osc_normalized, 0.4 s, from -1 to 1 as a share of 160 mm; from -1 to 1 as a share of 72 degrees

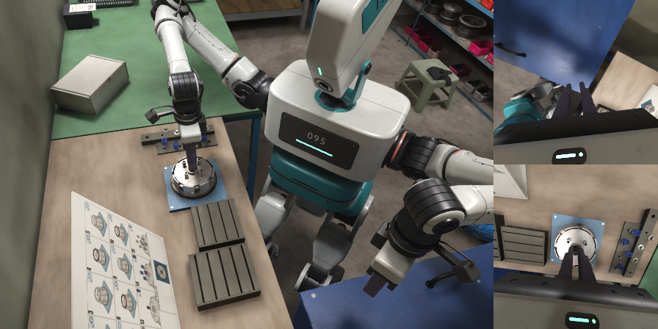R 279 -295 104, 0 0 -100, -68 -74 0, 12. L 400 249 206, 0 0 -100, 99 -17 0, 20. Base. Camera 787 167 855, -58 -33 -74, -53 85 5

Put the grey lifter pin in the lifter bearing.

[0.000, -0.002, -0.053, 0.000, 0.000, 0.000, 1.00, 0.000, 0.000, 0.000, 0.000, 0.000, 0.000, 0.69, 0.000, 0.000, 0.000]
